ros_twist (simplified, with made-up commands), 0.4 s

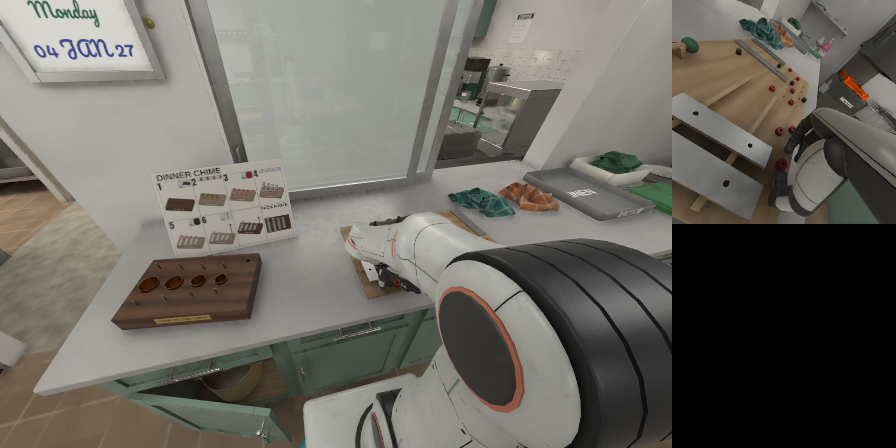R 415 -158 933, -1 -3 -100, 2 -100 3, 18, tips 24 39 155, 24 95 156, 9 61 105, -14 57 94, -30 55 85. Base. Camera 24 138 1563, 75 -17 -64, -21 -98 0

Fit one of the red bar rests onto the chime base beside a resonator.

twist: {linear: {x: -0.002, y: -0.001, z: -0.017}, angular: {x: 0.00, y: 0.00, z: 0.00}}
gripper: {position: 0.011}
thumb: {thumb_x: -0.001, thumb_y: 0.009, thumb_z: -0.001}
index: {index_x: 0.000, index_y: -0.014, index_z: 0.000}
middle: {middle_x: 0.000, middle_y: 0.000, middle_z: 0.000}
ring: {ring_x: 0.000, ring_y: 0.000, ring_z: 0.000}
little: {little_x: 0.000, little_y: 0.000, little_z: 0.000}
cmd_vel: {linear: {x: 0.000, y: 0.000}, angular: {z: 0.000}}
